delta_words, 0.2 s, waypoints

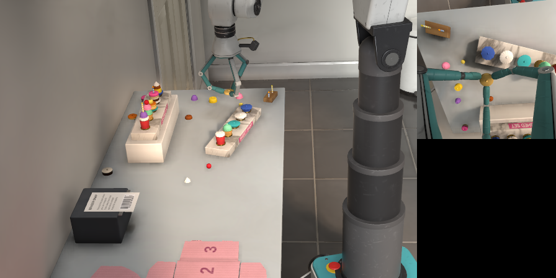R -6 906 1843, 0 100 0, -65 0 -76, 25, tips 0 -19 167, 16 9 167, -17 10 167. Base. Camera 964, -4 49 87, 100 8 0

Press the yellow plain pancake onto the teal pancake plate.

R right 6 up 16 near 70 tipaway 0 close 15t500502500i496497498m504498498
